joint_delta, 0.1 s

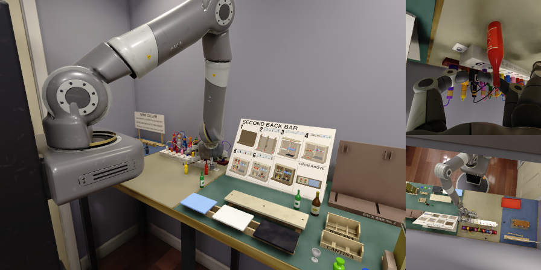R joints 24 51 22 121 -36 -32 -90, 643 104 908, 56 46 -68, -64 76 -2, 15, tips 0 -21 158, 30 124 157, 0 18 160, -30 124 158. Torso joints 860. Base. Camera -106 -501 1275, 73 64 -25, 66 -75 1

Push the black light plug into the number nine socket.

R495484518478450595530500t500500501i500500500m500500500r500500500 B500500500
